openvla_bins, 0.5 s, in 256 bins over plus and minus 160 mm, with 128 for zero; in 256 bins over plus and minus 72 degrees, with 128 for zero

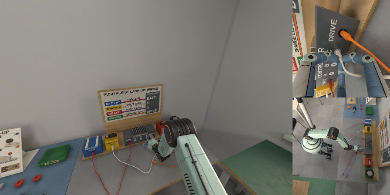R 9 378 876, -41 1 91, -12 99 -7, 7, tips 0 -16 132, 9 6 134, -6 5 134. Base. Head -19 23. Camera 739, 0 -92 -39

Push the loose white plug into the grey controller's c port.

128 127 129 128 128 128 0 128 128 128 128 128 128 128 128 128 128 128 128 128 128
